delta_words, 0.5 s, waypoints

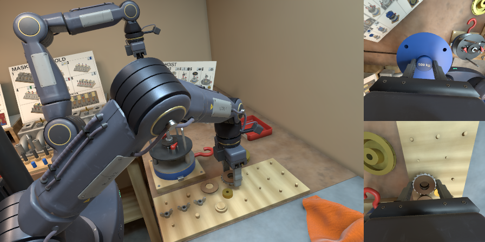R 79 484 544, 0 100 0, 29 0 -96, 61. L -189 212 892, 0 100 0, 28 0 -96, 43. Base. Camera 525, -7 45 89, 99 16 0

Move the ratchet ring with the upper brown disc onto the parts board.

R down 7 close 10 L up 1 close 10 B500500500
